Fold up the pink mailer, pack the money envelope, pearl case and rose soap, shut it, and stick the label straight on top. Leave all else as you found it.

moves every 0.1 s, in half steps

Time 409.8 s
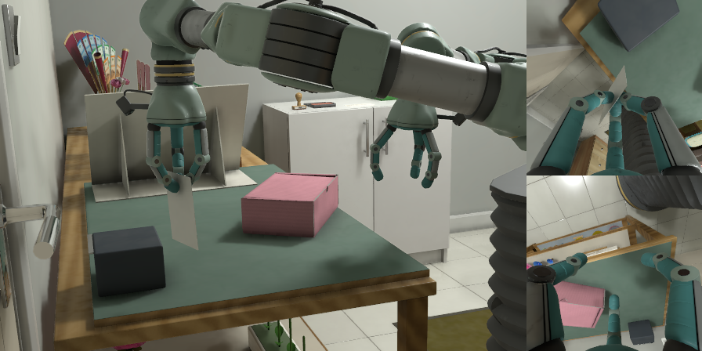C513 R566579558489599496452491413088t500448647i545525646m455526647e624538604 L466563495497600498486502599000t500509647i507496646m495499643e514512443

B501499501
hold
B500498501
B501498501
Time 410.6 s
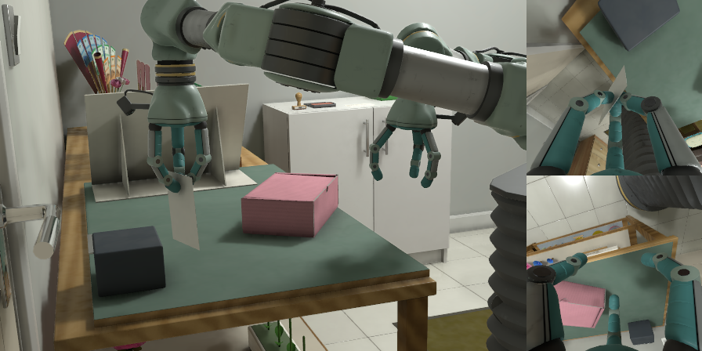C513 R565579559489599496452491413088t500448647i545525646m455526647e623538606 L467563495497600498485502599000t500509647i507496646m495499643e515512443

B501496503
B502496504
B502496504
B502496504
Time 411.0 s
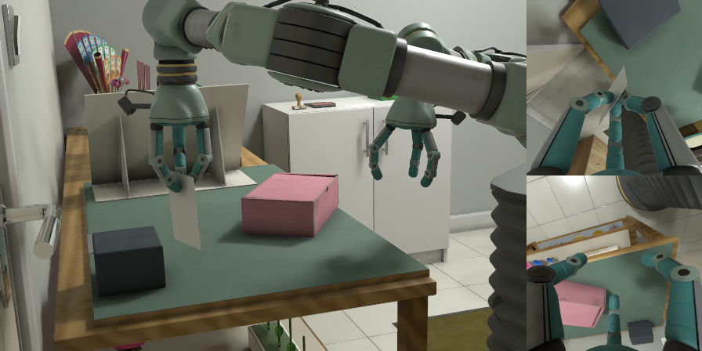C513 R565579560489599496453491412088t500448647i545525646m455526647e622538607 L467563495497600498484502599000t500509647i507496646m495499643e516512444

B502495504
B502495504
B501495504
B501495504
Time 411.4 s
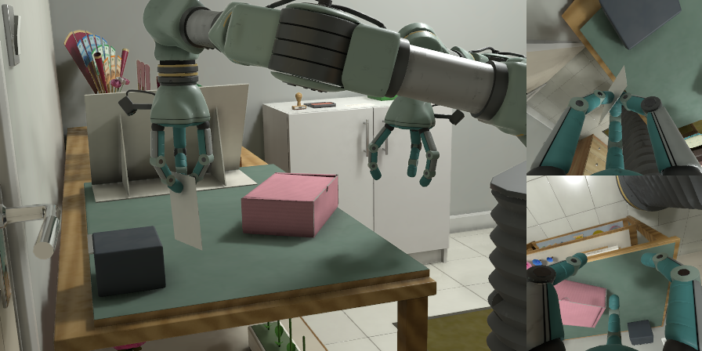C513 R565579561490599495454491412088t500448647i545525646m455526647e622538609 L468563495497600498483502598000t500509647i507496646m495499643e517512444

B502495504
B503495505
B502495505
B502495505
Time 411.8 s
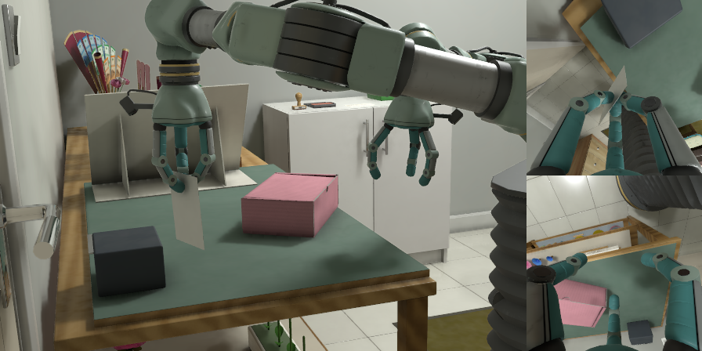C513 R565579562490599495455491411088t500448647i545525646m455526647e621538611 L468563494498600498481502598000t500509647i507496646m495499643e518512444

B502495504
B502494504
B502494505
B502495505
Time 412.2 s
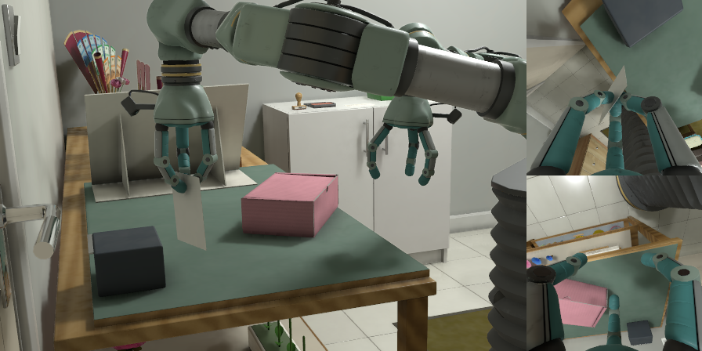C513 R565579563490599495457491410088t500448647i545525646m455526647e620538613 L469563494498600498480502598000t500509647i507496646m495499643e520512445

B502495505
B502495504
B502495504
B502495504
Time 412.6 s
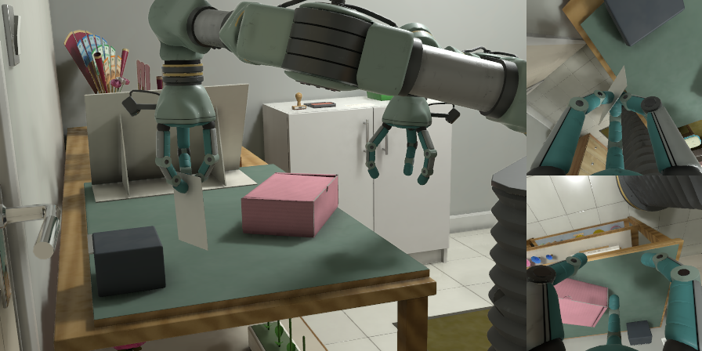C513 R564579564490599495458491410088t500448647i545525646m455526647e619538614 L470563494498600498479502598000t500509647i507496646m495499643e521512445

B502495504
B502495504
B501496504
B501496504
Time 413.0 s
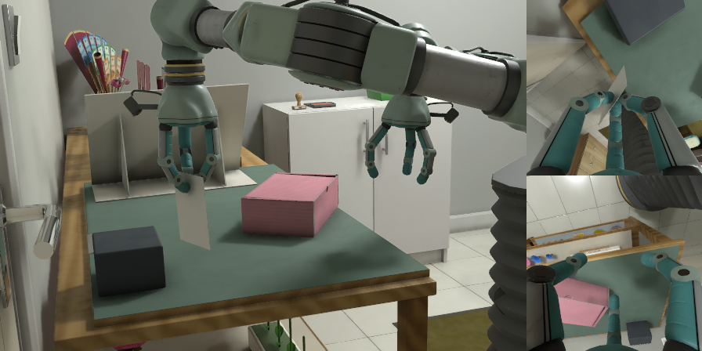C513 R564579565490599495459491409088t500448647i545525646m455526647e618538616 L470563494498600497478502597000t500509647i507496646m495499643e522512446

B501497503
B502497503
B502497503
B501497503
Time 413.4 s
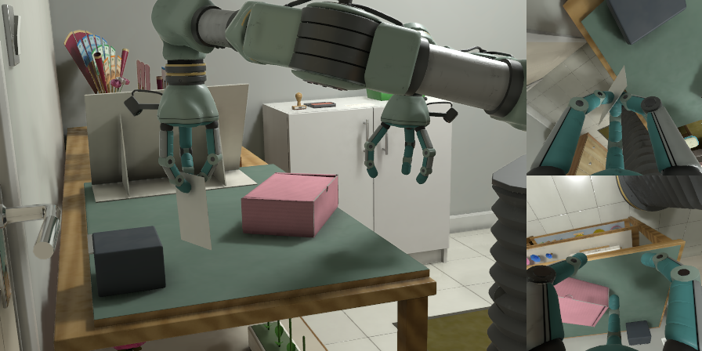C513 R564579566490599495460491409088t500448647i545525646m455526647e617538617 L471563494498600498477502597000t500509647i507496646m495499643e523512446

B501497502
hold
B501498502
hold
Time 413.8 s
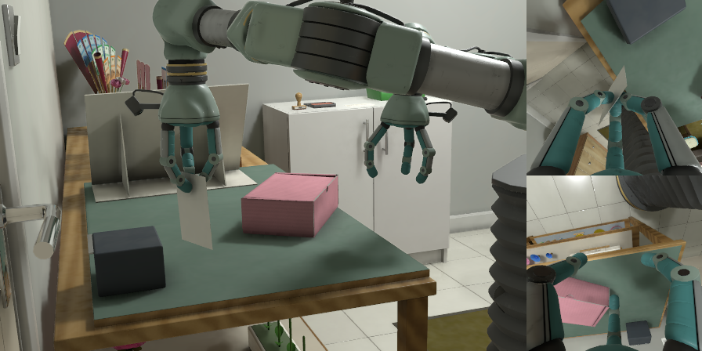C513 R564579566490599495460491409088t500448647i545525646m455526647e617538618 L471563494498600497476502597000t500509647i507496646m495499643e523512447

hold
B500499500
hold
B501497503
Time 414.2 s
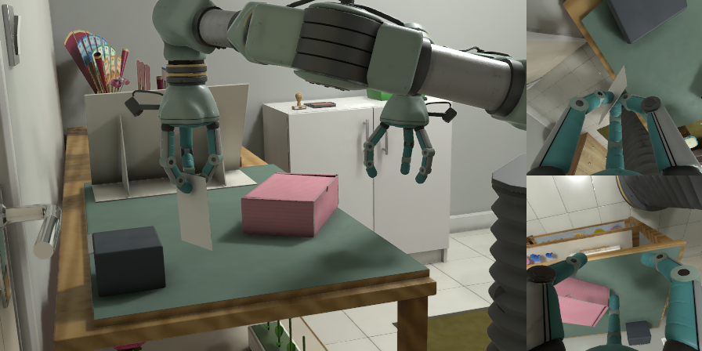C513 R564579566490599495460491409088t500448647i545525646m455526647e617538618 L471563494498600498476502597000t500509647i507496646m495499643e524512447

B504491509
B506484514
B506486512
hold
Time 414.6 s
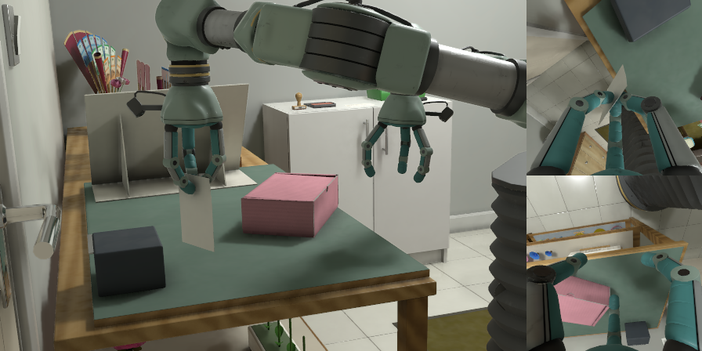C513 R563579569490599494463491407088t500448647i545525646m455526647e615538622 L473563494498600497473502596000t500509647i507496646m495499643e526512448

B501498501
B500499501
B501498503
B502497503
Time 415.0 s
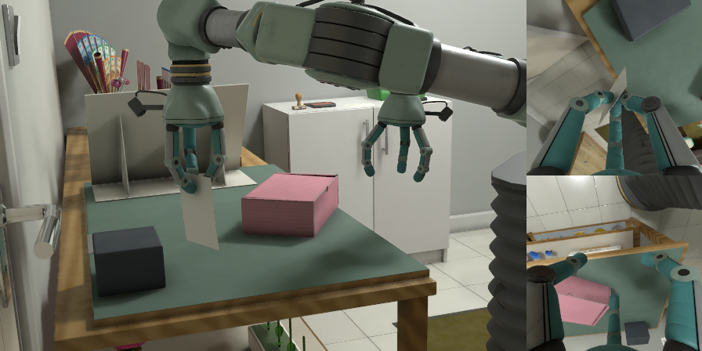C513 R563578569490599495464491407088t500448647i545525646m455526647e614538623 L473563493498600498473502596000t500509647i507496646m495499643e527512448

B504495504
B504494505
B505494506
B505494507
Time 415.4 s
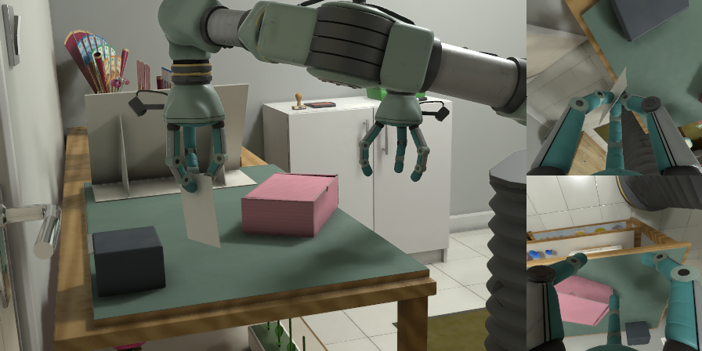C513 R562579571490599494465491407088t500448647i545525646m455526647e613538625 L473563494498600497471502596000t500509647i507496646m495499643e527512449

B505493507
B505492508
B506492508
B506491508
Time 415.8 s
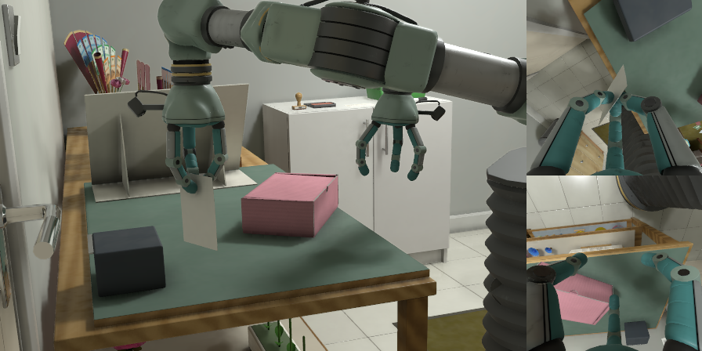C513 R560579572490599494467491406088t500448647i545525646m455526647e610538628 L473563493498600497469502595000t500509647i507496646m495499643e528512450

B506491508
B507491509
B507491509
B507491509
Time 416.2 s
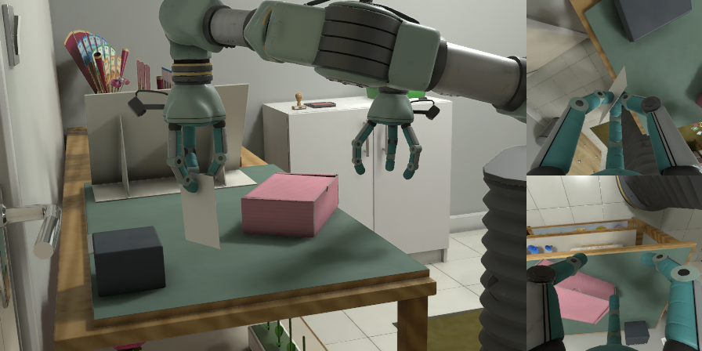C513 R558579575490599494469491405088t500448647i545525646m455526647e606538631 L473563494498600497467502594000t500509647i507496646m495499643e530512452

B506491509
B506491509
B506491508
B506492508
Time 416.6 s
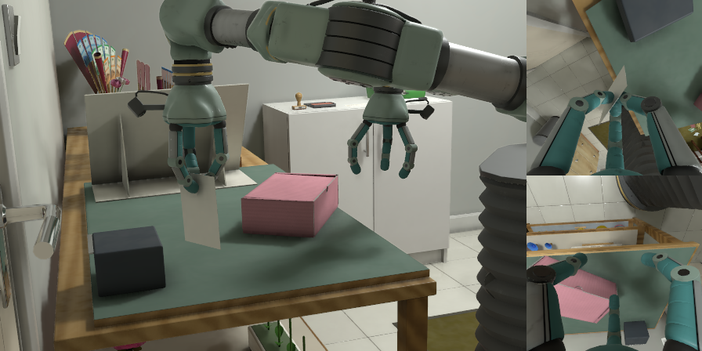C513 R557579577491599494472491405088t500448647i545525646m455526647e603538635 L473563494498600497464502593000t500509647i507496646m495499643e531512453

B506493508
B505493507
B505493506
B504494505
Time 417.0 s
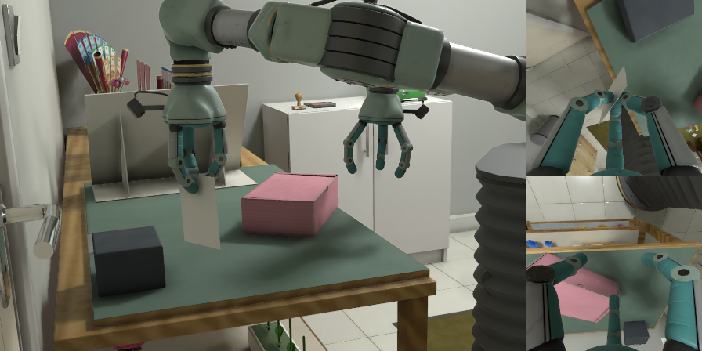C513 R555579579491599493474491404088t500448647i545525646m455526647e600538637 L473563494498600497463502593000t500509647i507496646m495499643e532512454

B504495505
B503496504
B502497504
B502498503
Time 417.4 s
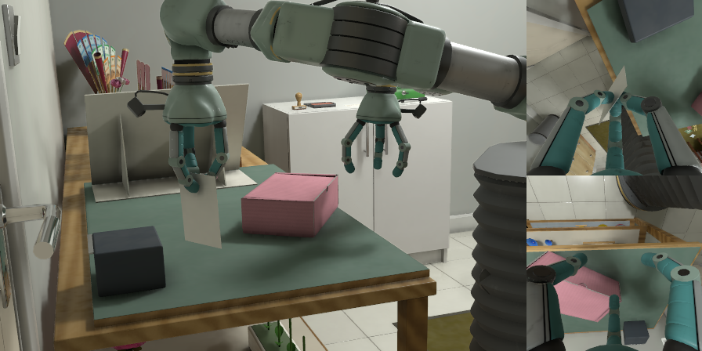C513 R554579580491599493475491404088t500448647i545525646m455526647e599538639 L473563494498600497461502592000t500509647i507496646m495499643e532512455

hold
hold
B500499500
hold
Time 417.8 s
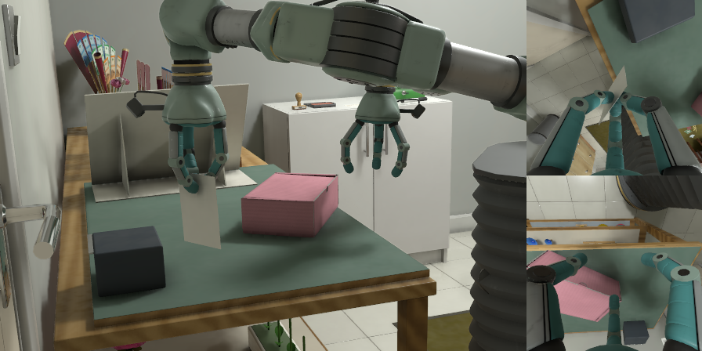C513 R553579580491599493475491404088t500448647i545525646m455526647e598538639 L473563494498600497461502592000t500509647i507496646m495499643e532512455

B501498501
B501498502
B502497503
B502497503
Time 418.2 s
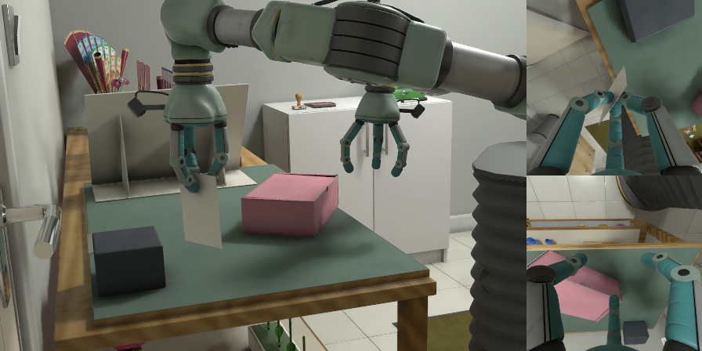C513 R553579580491599493476491403088t500448647i545525646m455526647e598538640 L473563494498600497461502592000t500509647i507496646m495499643e533512456

B503497503
B503496504
B503496504
B503496504
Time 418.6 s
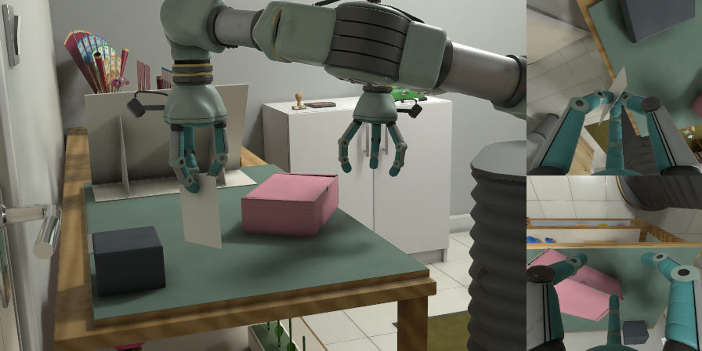C513 R552579581491599493477491403088t500448647i545525646m455526647e596538641 L473563494498600497460502591000t500509647i507496646m495499643e533512456

B503496504
B503495505
B503495505
B503495504
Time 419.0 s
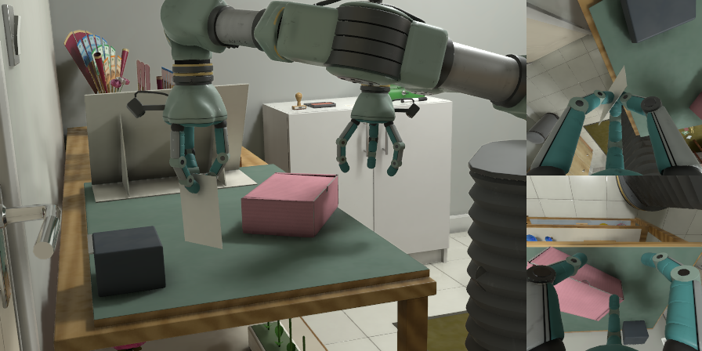C513 R551579582491599493478491403088t500448647i545525646m455526647e594538643 L474563494498600497458502591000t500509647i507496646m495499643e534512457

B503496504
B503496504
B502497504
B502497503
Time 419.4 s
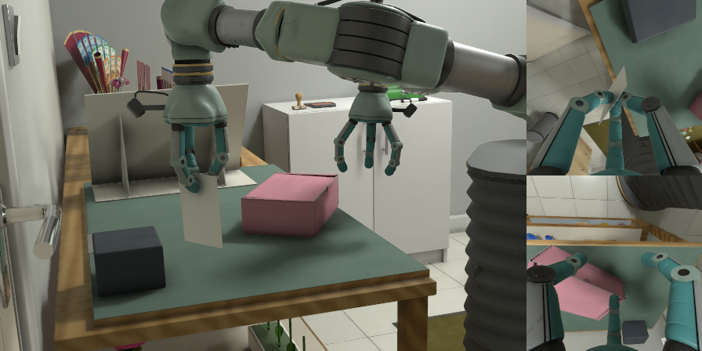C513 R550579583491599493479491403088t500448647i545525646m455526647e593538644 L474563494498600497457502590000t500509647i507496646m495499643e534512457

B502497502
B502497502
hold
hold
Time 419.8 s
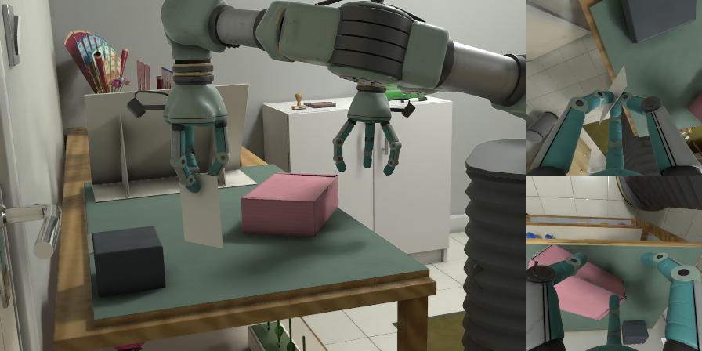C513 R550579584491599493480491403088t500448647i545525646m455526647e592538645 L474563494498600497457502590000t500509647i507496646m495499643e535512458

B501499501
B507492508
B516481520
B526470532
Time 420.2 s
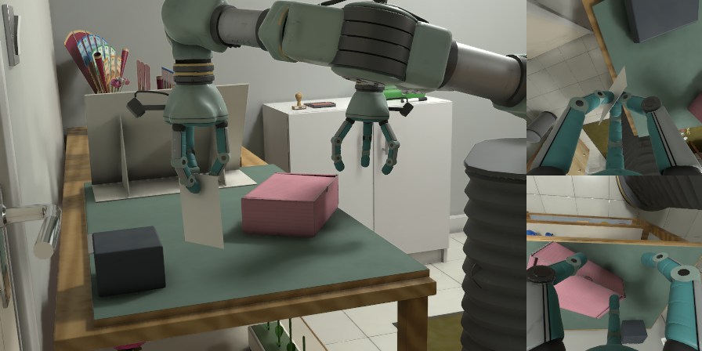C513 R548578584491599493482492402088t500448647i545525646m455526647e588538648 L474563492498600498455501589000t500509647i507496646m495499643e535512460

B530466535
B527470531
B517482519
hold
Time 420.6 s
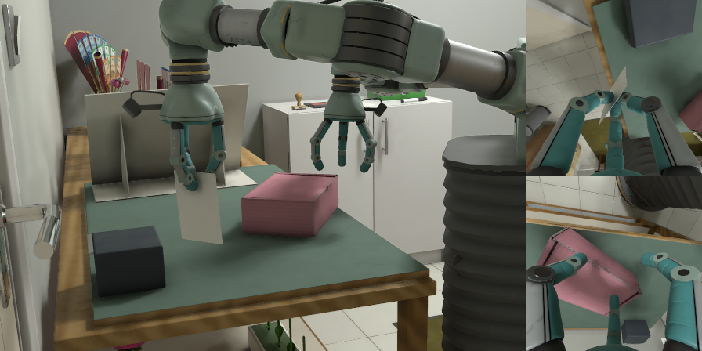C513 R538579594492599491490490401088t500448647i545525646m455526647e574538657 L472563497499600496447503585000t500509647i507496646m495499643e537512465

hold
hold
hold
hold
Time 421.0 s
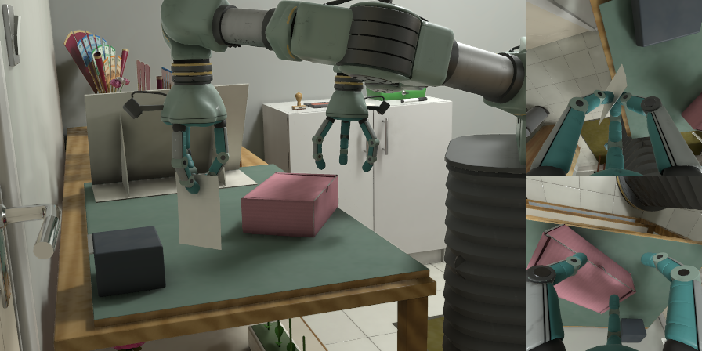C513 R539578590492599492491492401088t500448647i545525646m455526647e573538656 L473563492498600497447501585000t500509647i507496646m495499643e537512464

hold
hold
hold
hold
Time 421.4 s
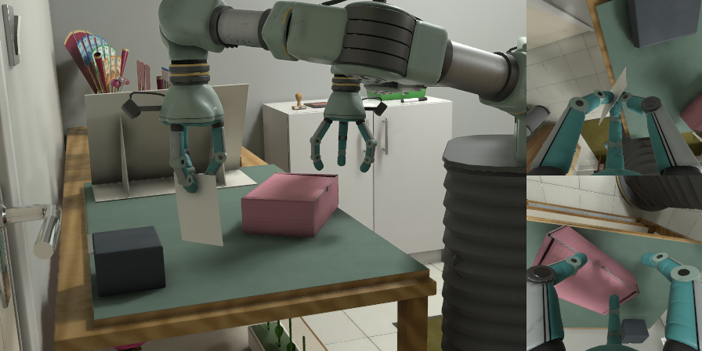C513 R538579592492599492490491401088t500448647i545525646m455526647e573538657 L472563494499600497447502585000t500509647i507496646m495499643e537512465

hold
hold
hold
hold
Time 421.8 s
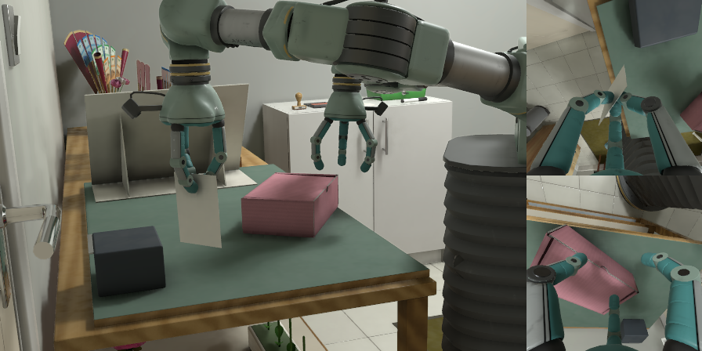C513 R538579591492599492490491401088t500448647i545525646m455526647e573538657 L473563494499600497447502585000t500509647i507496646m495499643e537512465

hold
R480494538485506497500t500503500i497499500m502499500 L518496540500480500500
R457490579469512497500t500511500i490495500m509495500 L533496580501462502500
R437486617456518495500t500512500i489494500m510494500 L545496619501446502500
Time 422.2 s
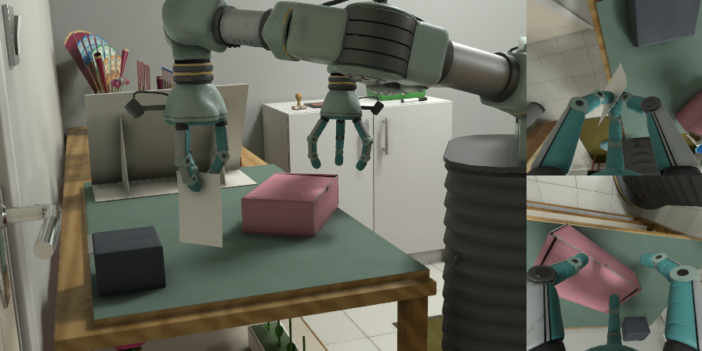C513 R536578595493599486488485402081t500452647i542524646m457525647e576540661 L474563498499600497440502580000t500509647i507496646m495499643e537512466

R431486632451518495500t500512500i490494500m510494500 L549494631501440502500
R428486631449520494500t500512500i490494500m510494500 L549494631503438501500
R428486626449520494500t500504500i497498500m504498500 L549496626503438501500
R430486625451520495500t500507498i491495498m509495497 L549496626503438501500
